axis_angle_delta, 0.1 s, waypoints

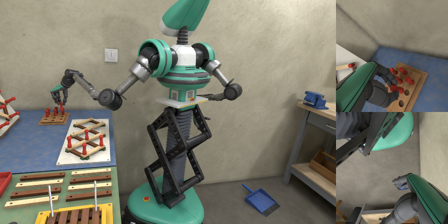R -55 -261 -18, -94 -18 -28, 29 -4 -96, 96, tips 15 -12 123, 21 106 124, 4 106 125, -13 107 122, -28 104 102. L 522 499 107, 0 0 -100, -87 -50 0, 13, tips 15 -32 124, 24 -58 125, 7 -60 125, -10 -41 57, -21 -40 52. Base. Camera -809 957 557, 64 -69 -34, -71 -70 9

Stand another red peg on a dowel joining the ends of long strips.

right position: 0.0 0.0 0.0; rotation: -0.81 -0.51 -0.29 0.2; thumb: 0.0 0.0 0.0; index: 0.0 0.0 0.0; middle: 0.0 0.0 0.0; ring: 0.0 0.0 0.0
left position: -1.4 -0.2 0.6; rotation: -0.80 -0.37 0.46 0.6; gripper: 0.0; thumb: 0.0 -0.9 -0.2; index: -0.1 0.4 -0.2; middle: 0.0 0.5 -0.2; ring: 0.0 -0.1 -0.1; little: 0.0 0.0 0.0
base: 0.0 0.0 0.0
